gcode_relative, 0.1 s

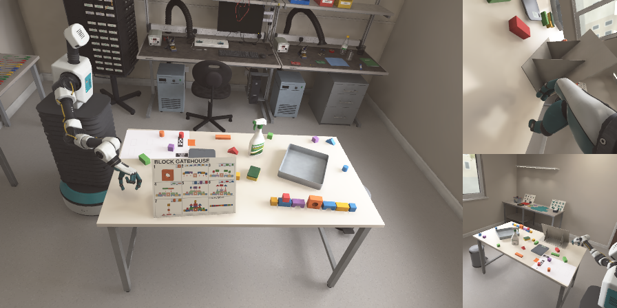R 568 -680 91, 12 -49 -86, 97 25 0, 51, tips 15 14 124, 24 80 125, 7 80 125, -10 40 66, -21 40 59. Base. Camera 1046 -1734 1256, 1 77 -63, 99 7 10

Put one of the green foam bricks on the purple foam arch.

G91 G1 X0.1 Y0.4 Z0.2 A0.0 B0.0 C0.0 S51.5
M100 (base) 7.7 20.2 -0.9
